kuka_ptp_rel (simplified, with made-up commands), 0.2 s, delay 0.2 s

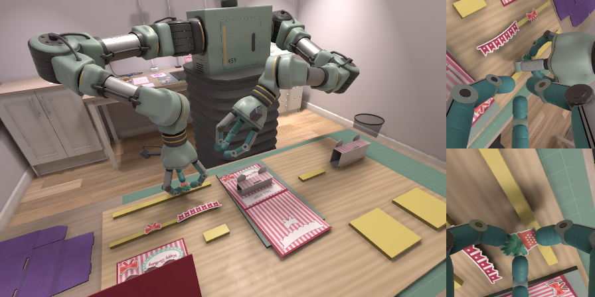R joints 97 70 -121 122 -125 79 93, 371 -365 43, 1 1 -100, -47 88 0, 32, tips 0 -25 133, 22 13 133, -20 11 133. L joints 69 -1 -76 93 -126 71 -26, 412 -256 155, -5 -70 -71, -5 -71 70, 16, tips 0 16 147, 14 -8 146, -14 -8 146. Torso joints 386. Base. Camera 850 -472 459, -76 37 -53, 47 88 -6

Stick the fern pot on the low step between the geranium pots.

R: PTP_REL {A1 -1.13, A2 3.58, A3 2.24, A4 -1.61, A5 10.87, A6 -9.79, A7 -23.31}
R: GRIP(28.7)
L: PTP_REL {A1 -0.02, A2 0.03, A3 0.03, A4 -0.10, A5 0.11, A6 -0.03, A7 -0.14}
L: GRIP(15.8)
